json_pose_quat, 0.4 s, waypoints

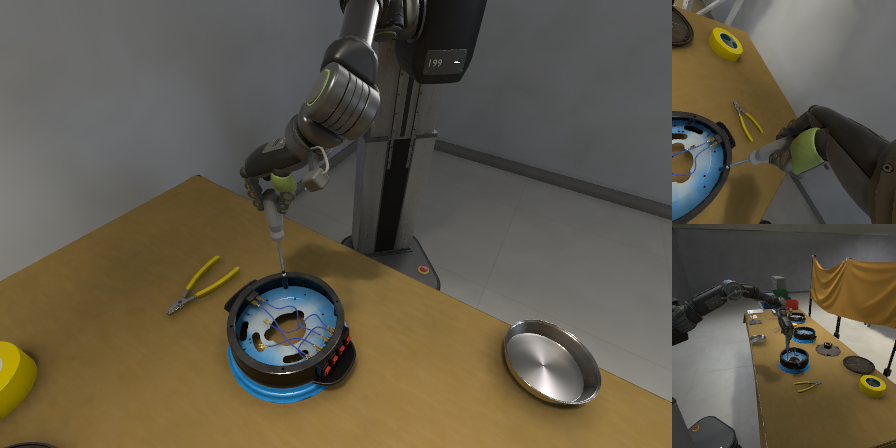R 481 -450 258, -14 3 -99, -50 -87 4, 18, tips 19 32 113, 25 65 113, 9 66 114, -12 41 61, -26 46 51. Camera 909 -435 579, -73 16 -66, 20 98 2
{"arm": {"position": [0.481, -0.450, 0.258], "rotation": [0.004, 0.964, -0.257, -0.070], "gripper": 0.018, "thumb": [0.019, 0.032, 0.113], "index": [0.025, 0.065, 0.113], "middle": [0.009, 0.066, 0.114], "ring": [-0.012, 0.041, 0.061], "little": [-0.026, 0.046, 0.051]}}

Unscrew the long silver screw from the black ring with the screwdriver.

{"arm": {"position": [0.483, -0.451, 0.254], "rotation": [0.025, 0.997, 0.046, -0.065], "gripper": 0.003, "thumb": [0.023, 0.070, 0.092], "index": [0.023, 0.046, 0.107], "middle": [0.006, 0.047, 0.106], "little": [-0.026, 0.046, 0.050]}}
